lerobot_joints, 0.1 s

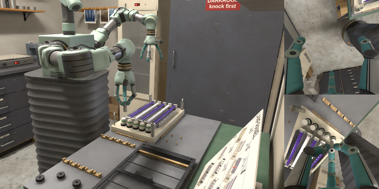R joints 93 45 -86 127 -123 114 55, 393 -182 1016, 1 0 -100, -98 17 -1, 10, tips 0 -13 146, 12 7 146, -11 6 146. L joints -20 126 24 112 -86 93 -85, 393 377 1141, 0 0 -100, 0 -100 0, 142, tips 0 82 147, 71 -41 147, -71 -41 147. Torso joints 394. Base. Camera 685 -1093 1359, -22 93 -30, 97 23 2
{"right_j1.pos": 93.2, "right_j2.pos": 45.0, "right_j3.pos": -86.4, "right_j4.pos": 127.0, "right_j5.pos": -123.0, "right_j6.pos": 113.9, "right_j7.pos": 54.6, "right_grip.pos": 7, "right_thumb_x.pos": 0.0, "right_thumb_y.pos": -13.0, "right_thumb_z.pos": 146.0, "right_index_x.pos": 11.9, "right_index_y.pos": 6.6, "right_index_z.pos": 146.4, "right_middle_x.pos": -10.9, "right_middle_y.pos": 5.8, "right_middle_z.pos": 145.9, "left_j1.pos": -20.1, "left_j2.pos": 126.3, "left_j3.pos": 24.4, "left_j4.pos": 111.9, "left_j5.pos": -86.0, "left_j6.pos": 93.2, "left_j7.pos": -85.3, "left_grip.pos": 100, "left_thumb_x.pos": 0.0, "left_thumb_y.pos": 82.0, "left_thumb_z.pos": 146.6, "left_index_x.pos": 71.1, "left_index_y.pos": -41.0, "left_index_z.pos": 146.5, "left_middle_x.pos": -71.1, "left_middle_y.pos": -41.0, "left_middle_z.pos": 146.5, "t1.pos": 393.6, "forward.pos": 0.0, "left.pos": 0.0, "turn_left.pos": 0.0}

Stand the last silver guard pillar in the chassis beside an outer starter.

{"right_j1.pos": 92.0, "right_j2.pos": 47.0, "right_j3.pos": -84.6, "right_j4.pos": 135.3, "right_j5.pos": -122.3, "right_j6.pos": 114.7, "right_j7.pos": 60.6, "right_grip.pos": 0, "right_thumb_x.pos": 0.0, "right_thumb_y.pos": -4.8, "right_thumb_z.pos": 142.0, "right_index_x.pos": -1.0, "right_index_y.pos": -1.3, "right_index_z.pos": 138.5, "right_middle_x.pos": 0.3, "right_middle_y.pos": 1.2, "right_middle_z.pos": 140.1, "left_j1.pos": -20.2, "left_j2.pos": 126.3, "left_j3.pos": 24.4, "left_j4.pos": 111.8, "left_j5.pos": -86.0, "left_j6.pos": 93.2, "left_j7.pos": -85.3, "left_grip.pos": 100, "left_thumb_x.pos": 0.0, "left_thumb_y.pos": 82.0, "left_thumb_z.pos": 146.6, "left_index_x.pos": 71.1, "left_index_y.pos": -41.1, "left_index_z.pos": 146.5, "left_middle_x.pos": -71.1, "left_middle_y.pos": -41.0, "left_middle_z.pos": 146.5, "t1.pos": 393.6, "forward.pos": 0.0, "left.pos": -0.1, "turn_left.pos": 0.0}
